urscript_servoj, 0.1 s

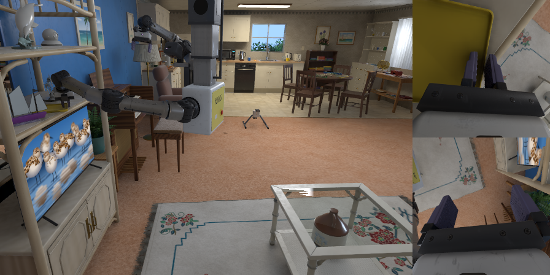R joints 146 13 -102 61 -33 101 -48, 442 -26 1459, 5 30 -95, 96 24 12, 94. L joints 107 44 -91 51 -71 83 -35, 693 400 1174, 34 -33 -88, -70 -71 -1, 17. Torso joints 452. Base. Camera -548 1584 1539, 30 -89 -35, -95 -32 1
servoj([2.5477, 0.2346, -1.7761, 1.0645, -0.5806, 1.7663, -0.8453]) # right
rq_move(0) # right
servoj([1.8636, 0.7603, -1.5825, 0.8954, -1.2384, 1.4491, -0.6193]) # left
rq_move(210) # left
set_torso([0.452])
set_base([0.000, 0.000, 0.0000])

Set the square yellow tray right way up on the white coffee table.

rq_move(254) # left
set_base([0.000, 0.000, 0.0004])
